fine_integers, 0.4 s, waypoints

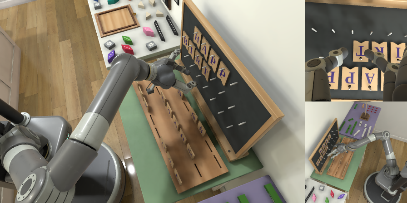R 720 240 231, 78 27 -57, -33 94 0, 37, tips 0 -31 176, 30 116 164, 0 29 178, -30 124 157. Base. Camera 630 -249 851, -7 53 -85, 100 0 -8
72050,24016,23100,-3654,21508,1876,3737,0,-3124,17600,3034,11604,16434,0,2943,17791,-3034,12448,15683,0,0,0

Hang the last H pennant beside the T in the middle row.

67574,12017,17125,-4200,23082,1793,3841,0,-3173,17611,3034,12399,15768,0,2968,17784,-3034,12458,15705,-6,0,-1
